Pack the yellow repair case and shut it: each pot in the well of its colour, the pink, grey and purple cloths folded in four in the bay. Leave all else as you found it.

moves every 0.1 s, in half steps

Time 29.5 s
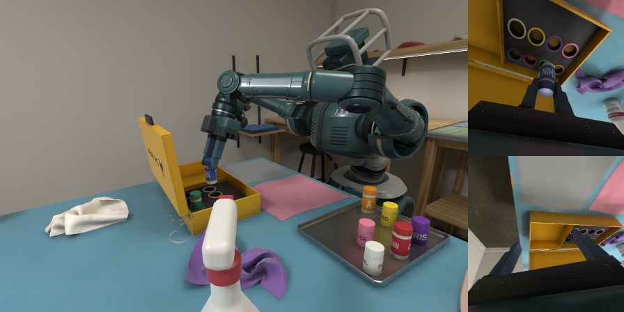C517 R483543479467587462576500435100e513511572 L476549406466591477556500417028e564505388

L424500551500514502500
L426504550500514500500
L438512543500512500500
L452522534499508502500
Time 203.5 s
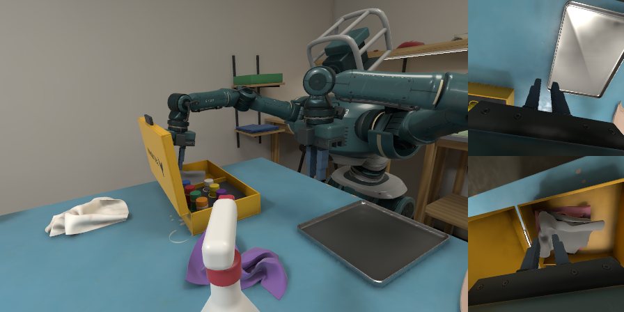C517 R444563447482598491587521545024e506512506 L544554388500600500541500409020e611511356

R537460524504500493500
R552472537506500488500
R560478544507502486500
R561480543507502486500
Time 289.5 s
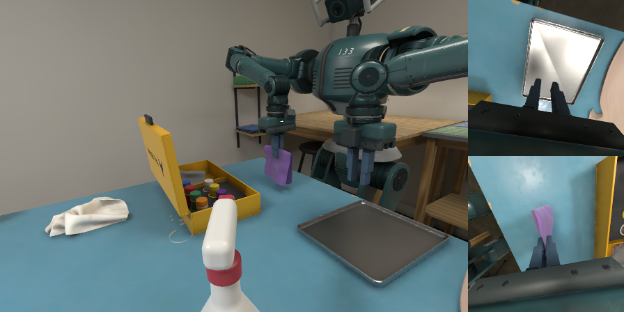C517 R529556441500600499411499454004e503475507 L563553377500600499545499410020e632485352

R469472534
R467480536
R466488537
R462494540
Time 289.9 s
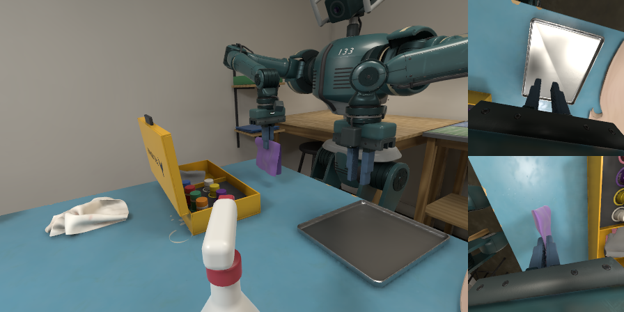C517 R522551449500600499411499454004e501472517 L563553377500600499545499410020e632485352

R460498540
R460498540
R460498540
R460500540
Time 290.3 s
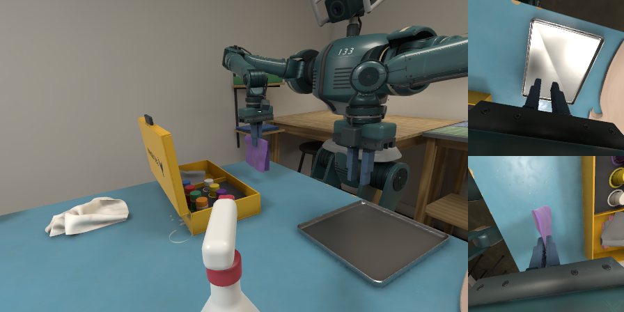C517 R514550458500600499411500454004e499473528 L563553377500600499545499410020e632485352

R460500540
R460498540e500498545
R460498540e502496543
R462500538e503498538
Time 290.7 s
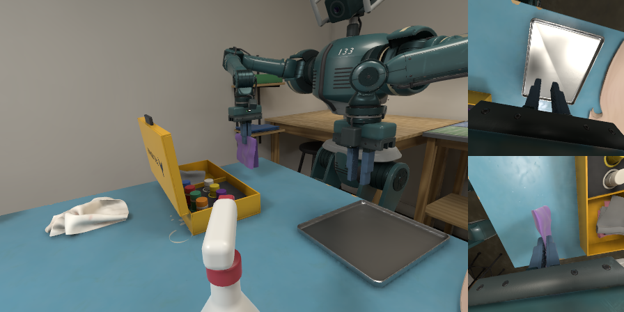C517 R505550466500600499411500454004e499473538 L563553377500600499545499410020e632485352

R467500534502502500500
R473498527
R480498519
R487500513
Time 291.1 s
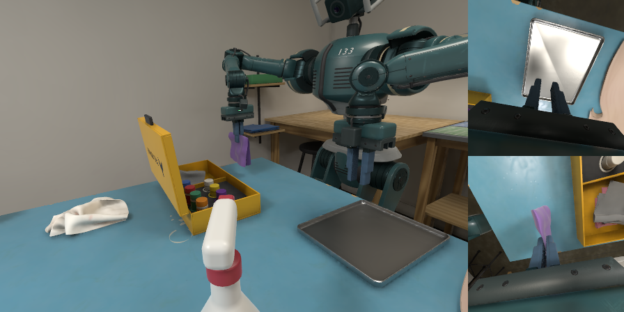C517 R499550473500600500411500454004e500473544 L563553377500600499545499410020e632485352

hold
hold
R500500500
hold
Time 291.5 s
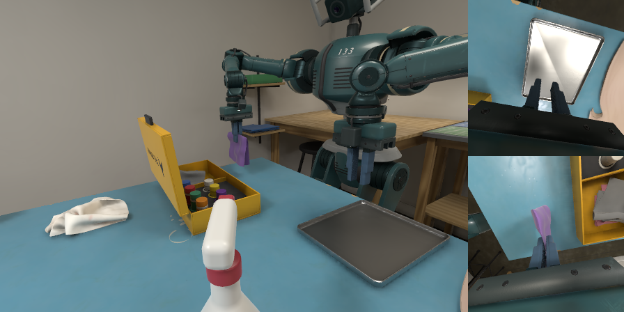C517 R498550474500600500411500454004e500473545 L563553377500600499545499410020e632485352

hold
hold
hold
hold
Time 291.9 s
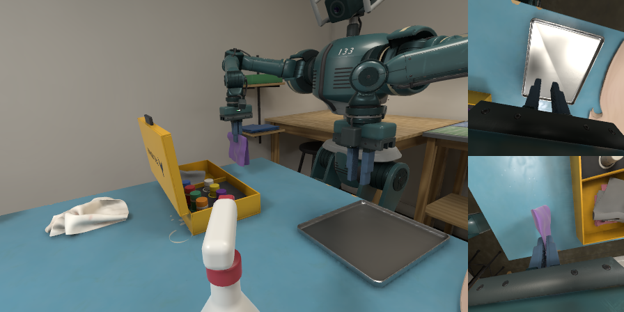C517 R498550474500600500411500454004e500473545 L563553377500600499545499410020e632485352

hold
hold
R492496494
R483490488
R473484480
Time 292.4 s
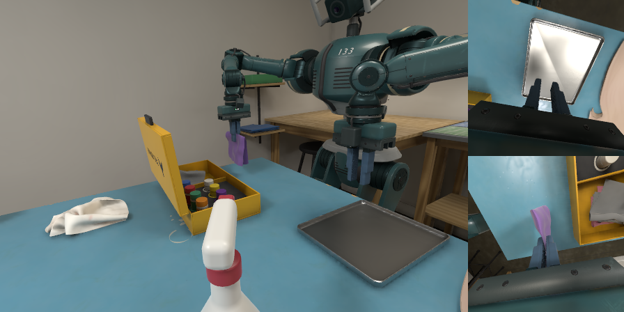C517 R496549472500600500411500454004e500473544 L563553377500600499545499410020e632485352

R463478476
R456476471
R453476468
R451482468
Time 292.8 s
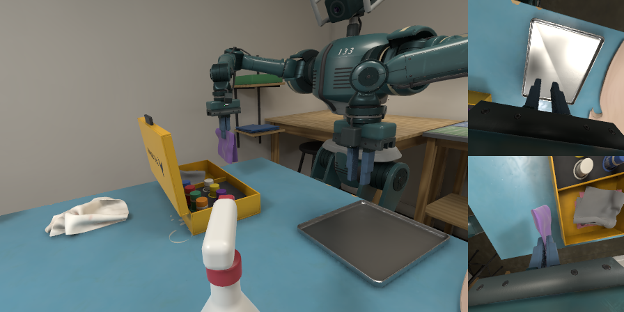C517 R486544466500600500411500454004e499473538 L563553377500600499545499410020e632485352

R449488467
R450494469
R452502470
R462516476
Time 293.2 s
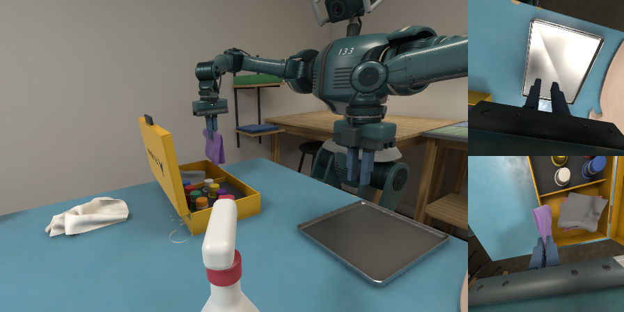C517 R476543459500600501411501454004e499475530 L563553377500600499545499410020e632485352

R471528482
R481532490
R490532494498500500500
R493530497
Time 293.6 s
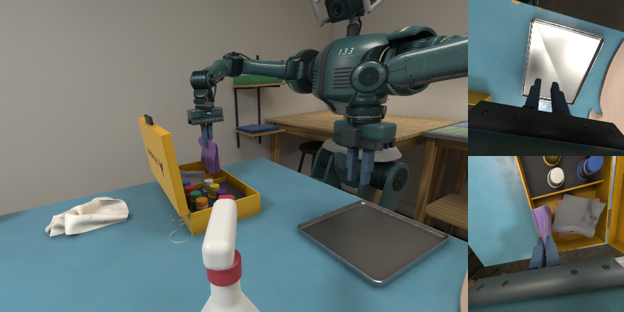C517 R472550457500600500411500454004e498479526 L563553377500600499545499410020e632485352

R495528497e500506492
R495526497e500506492
R495526497
R493524497
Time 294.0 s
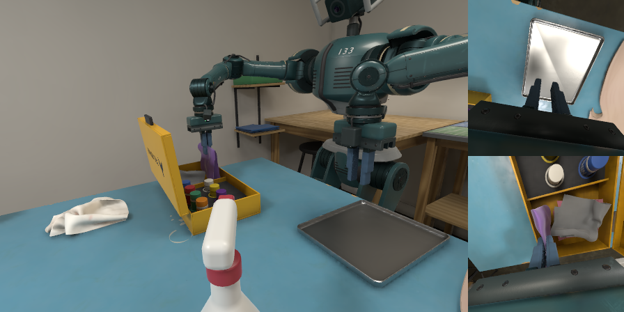C517 R471556457500600500411500454004e498481524 L563553377500600499545499410020e632485352

R488522494
R486518491
R483516490499500502500
R481514488
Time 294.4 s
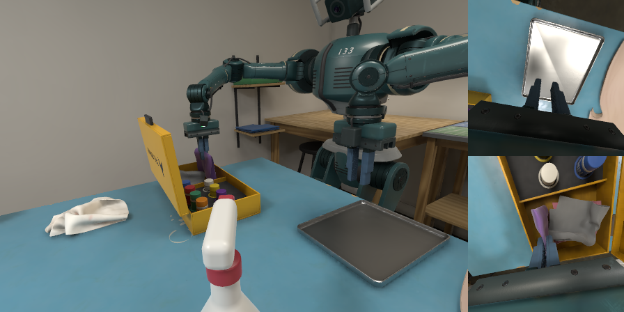C517 R468560455499600499411499454004e498484521 L563553377500600499545499410020e632485352

R479514490
R479516490499500502500
R481516488
R481516488499500504500
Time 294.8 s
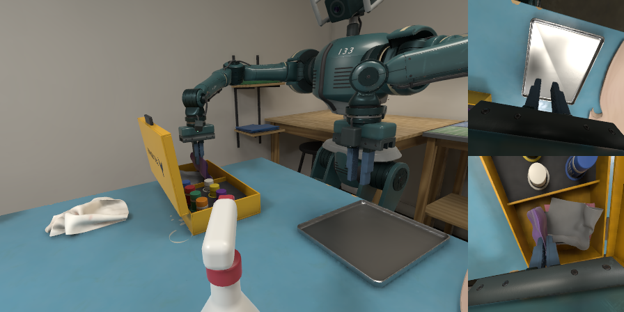C517 R463563453498600499411498454004e498487518 L563553377500600499545499410020e632485352

R481516488499500504500
R479516490499500504500
R479516490497500503500
R481518490497500503500
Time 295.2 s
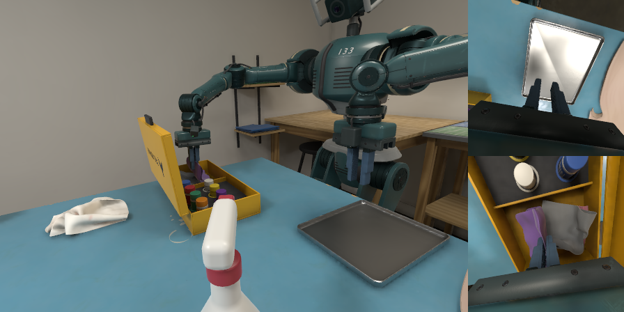C517 R460566451496600498411495454004e499491514 L563553377500600499545499410020e632485352

R481518490499500504500
R486514491
R490508494499500502500
hold
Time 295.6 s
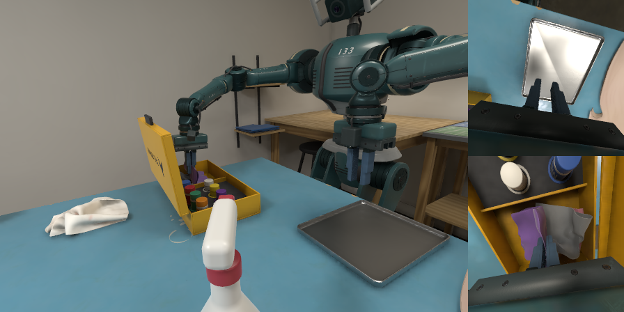C517 R456569449494600497411493454004e500493511 L563553377500600499545499410020e632485352

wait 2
R500500500
hold
R496500499
R493498496500500500538
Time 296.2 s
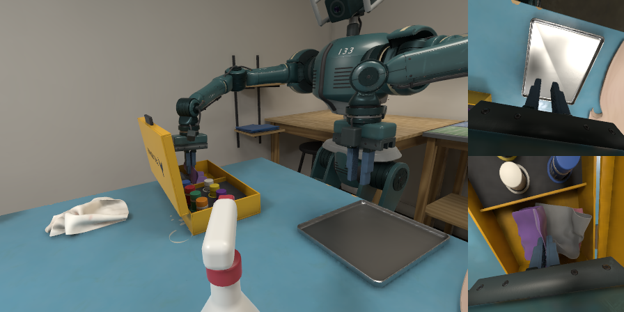C517 R456569449493600496411493454004e500494511 L563553377500600499545499410020e632485352

R490496492
R488496493499500502500
R486496493499500504500
R486494493497500505500
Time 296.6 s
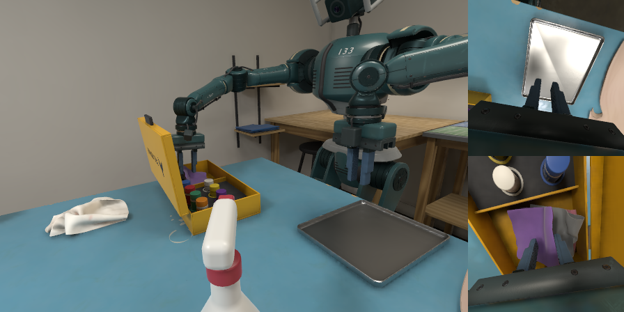C517 R454568447492600496411491454037e501494508 L563553377500600499545499410020e632485352

R486492493497500505500
R484492493497500505500
R486492491499500504500
R486492491499500504500
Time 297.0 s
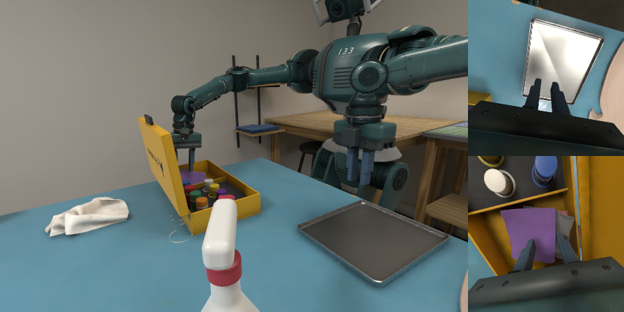C517 R450567446489599494412487455042e502494506 L563553377500600499545499410020e632485352

R488488493
R490484494
R493478497
R498470500
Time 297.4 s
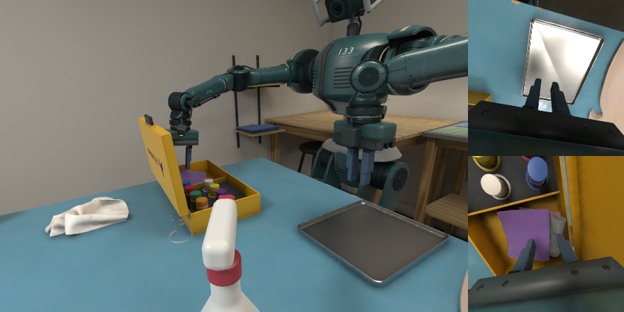C517 R448563445488599494412486455042e502493504 L563553377500600499545499410020e632485352

R505458503
R514450507
R524444515
R533444519
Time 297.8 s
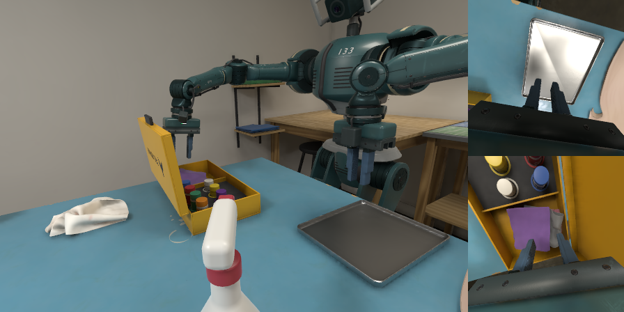C517 R451553446487599494412486455042e500486510 L563553377500600499545499410020e632485352

R542446523
R549454525
R547464526
R542474523
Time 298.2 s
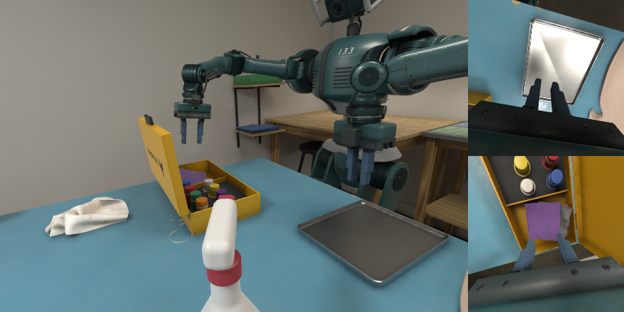C517 R461543451487599494412486455042e499477522 L563553377500600499545499410020e632485352

R533482517e503474528
R524488513
R512496507
hold
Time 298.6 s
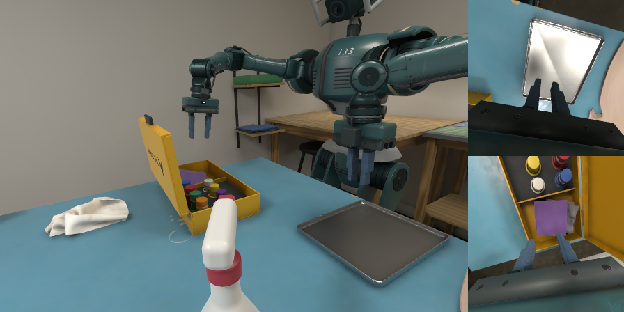C517 R466540454487599494412486455042e499473527 L563553377500600499545499410020e632485352

hold
hold
R500496498500496502500
R499494494501492506500
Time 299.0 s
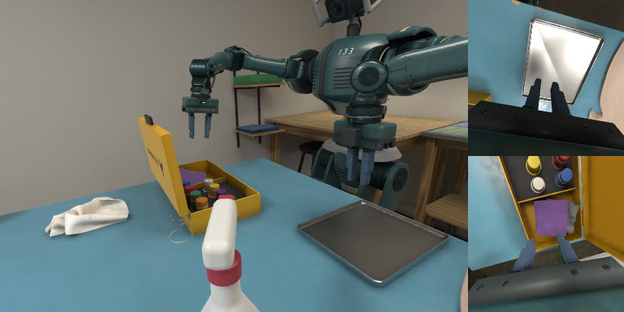C517 R466540454488599494412486454042e499473527 L563553377500600499545499410020e632485352

R496490493502488510500
R496488491503484512540
R495484487504478516540
R494482483502474518540
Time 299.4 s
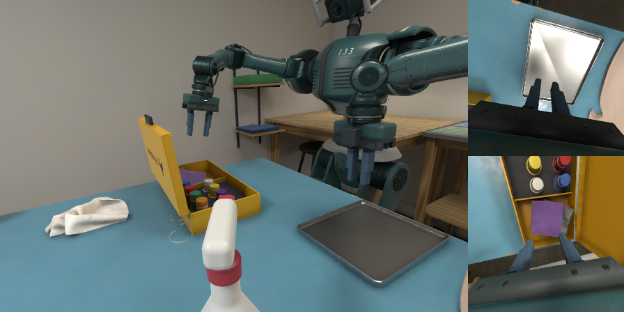C517 R465538452480598494420480443053e500471525 L563553377500600499545499410020e632485352

R493480481503472520540
R492480483505472519539
R494480483505472521500
R493480481505472521500
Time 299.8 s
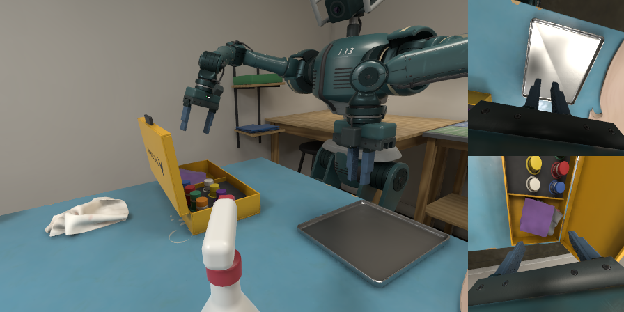C517 R464533448467594491438471427089e501468524 L563553377500600499545499410020e632485352

R493478481505472519500
R493478481505472519500
R493478481503472520500
R493478481503472520500
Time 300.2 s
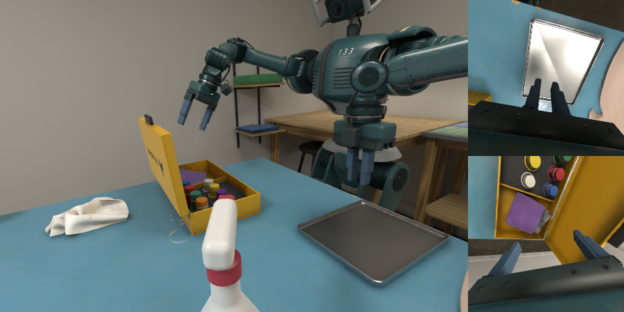C517 R462529444457589487456466417101e502465524 L563553377500600499545499410020e632485352

R493478481505472519500
R495478481505472521500
R495478479503472522500
R493478479503472520500
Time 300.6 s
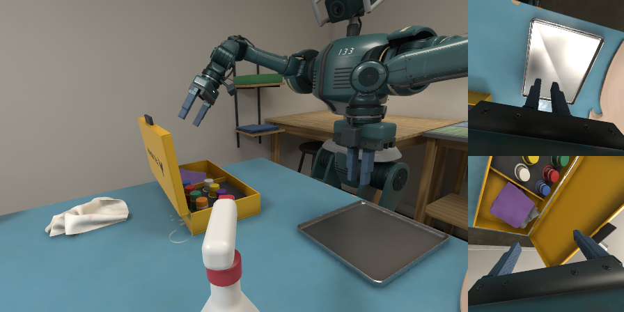C517 R461524439446581478484464408101e502463524 L563553377500600499545499410020e632485352

R493478479505472519500
R493480477505472521500
R490482474507476523500
R485482473508480527500
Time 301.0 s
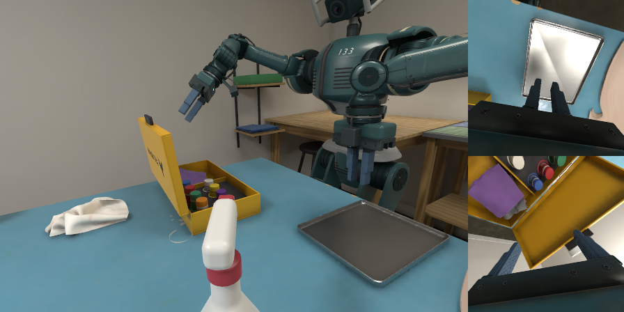C517 R459519435439573470508468406101e503462523 L563553377500600499545499410020e632485352

R481482470509482529500e508490473
R478486468509484529500e509492469
R478486466509484529500
R478486466511484528500
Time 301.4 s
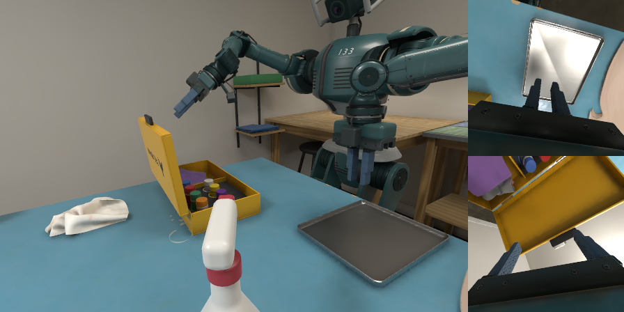C517 R454516428429561466526479406101e505460517 L563553377500600499545499410020e632485352

R478486468510484526500
R481488470508484527500
R483488473507486523500
R486490477507490519500
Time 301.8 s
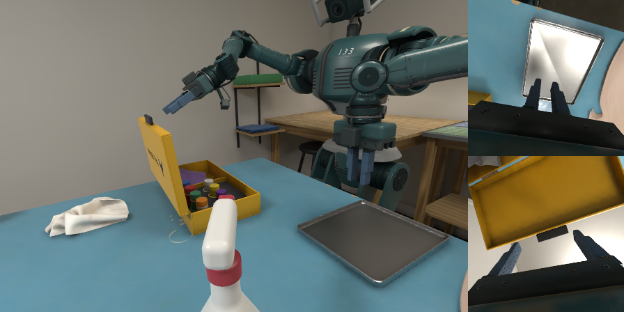C517 R450514422423551462539490408101e506461512 L563553377500600499545499410020e632485352

R490490482506492515500
R492494485503492514500
R494496491502494510500
R495498495501498506500
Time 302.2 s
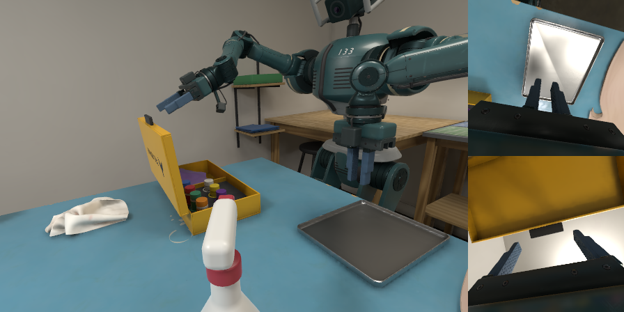C517 R448512418420544459545498411101e506462510 L563553377500600499545499410020e632485352

R497498497
hold
hold
R491504496
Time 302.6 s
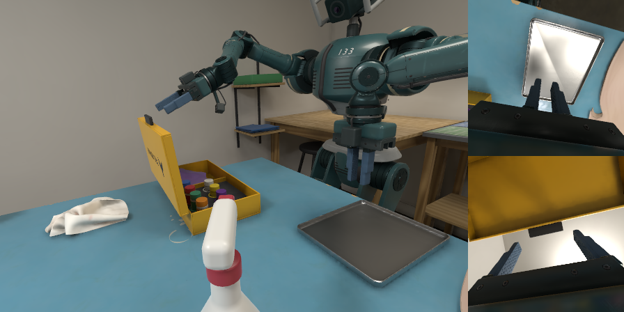C517 R448512418420543459545500411101e506462509 L563553377500600499545499410020e632485352

R481510490
R474516486
R472516484
R472516484
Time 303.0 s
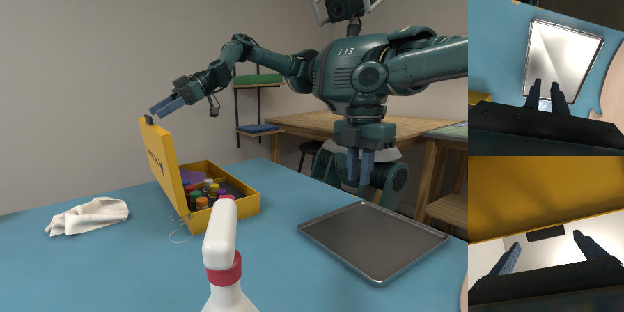C517 R442514415420543459545500411101e506466506 L563553377500600499545499410020e632485352

R474514486
R481510490500498500500
R486504495
R495502497
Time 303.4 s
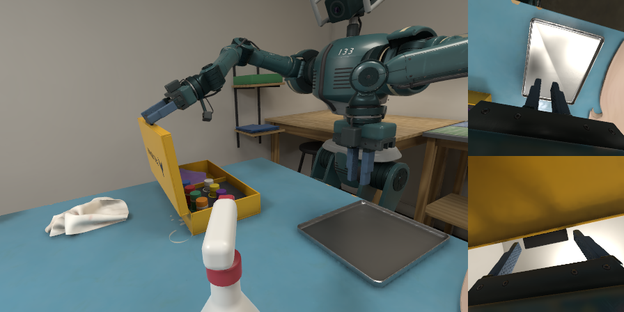C517 R438516413420543458546500411101e506470503 L563553377500600499545499410020e632485352

hold
R500500500
R500500500500500500495
hold
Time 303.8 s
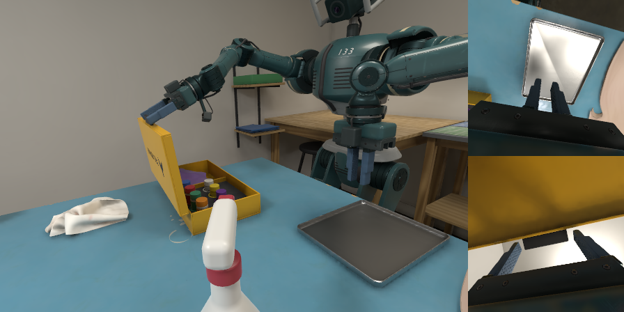C517 R438517413420543458546500411101e506470503 L563553377500600499545499410020e632485352

hold
R500500500500500500495
hold
R500500500500500500495
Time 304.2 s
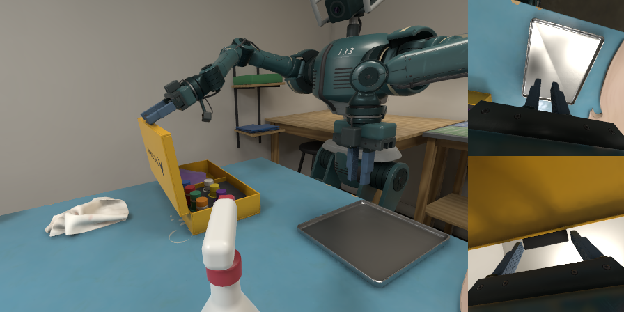C517 R438517413420543458546500411091e506470503 L563553377500600499545499410020e632485352

hold
R500500500500500500495
hold
R500500500500500500495
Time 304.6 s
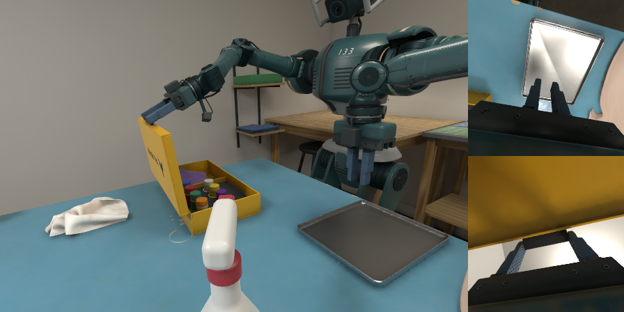C517 R438517413420543458546500411081e506470503 L563553377500600499545499410020e632485352

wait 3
R500500500500500500495
hold
hold
R505498503
R514498507
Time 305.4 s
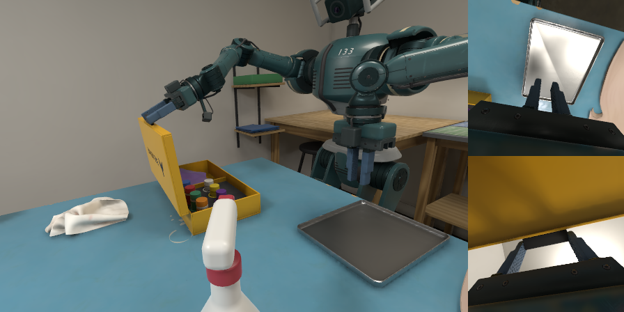C517 R438517413420543458546500411080e506470503 L563553377500600499545499410020e632485352

R528496514501500498500
R540496521
R545498524501502496500
R547502526
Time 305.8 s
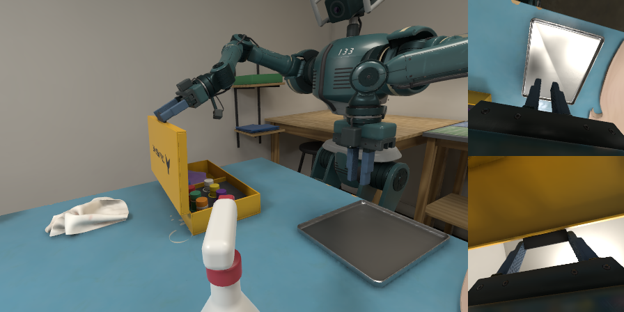C517 R447516417420544459546500411080e506465507 L563553377500600499545499410020e632485352

R547504526501500496500
R549506525501500496500
R549510525501500496500e502480518
R547512526501500496500
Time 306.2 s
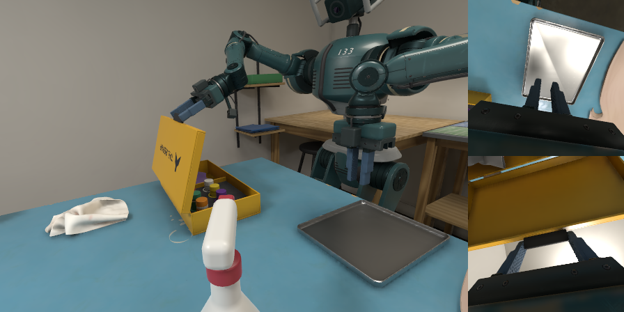C517 R457518423421546459546500411080e506461512 L562553377500600499545499410020e632485352

R547516526501500496500
R545518524501500496500
R544522522501500496500
R544524522503500495500
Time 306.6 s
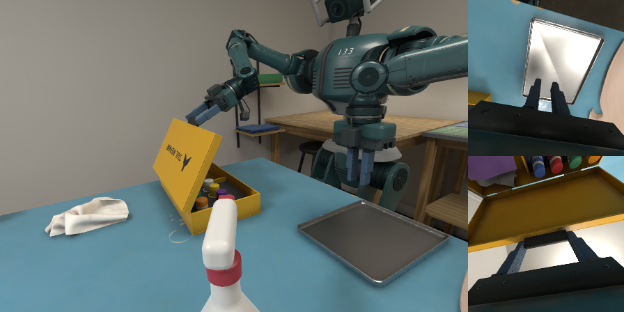C517 R466522427422547460546500411080e505460515 L563553377500600499545499410020e632485352

R542528523
R542532523501500496500
R540534521501500496500
R538536520503500495500
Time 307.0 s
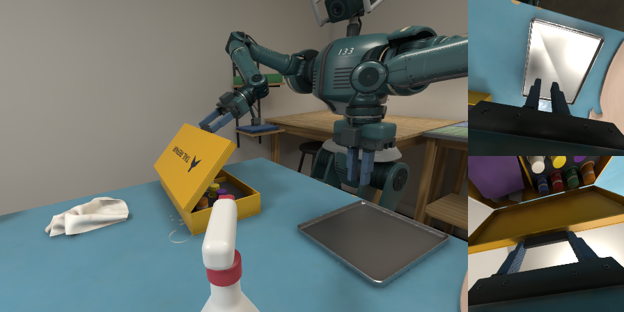C517 R475529432423550461546500411080e504462516 L563553377500600499545499410020e632485352

R535538518
R535542518503500495500
R533544517
R530544515501500496500
